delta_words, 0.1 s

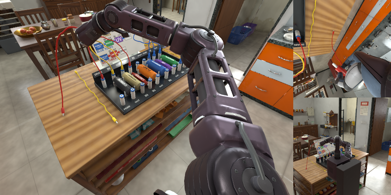R -240 208 544, -57 17 80, -62 54 -56, 3, tips 16 27 90, 16 48 91, 5 38 53, -8 36 47, -18 35 42. Base. Head -41 46. Camera 615, 0 72 70, 100 0 0

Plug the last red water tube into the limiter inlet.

R right 43 down 26 away 21 tipaway 0 close 3t502519490i504481484m500500500r500499500l500500500
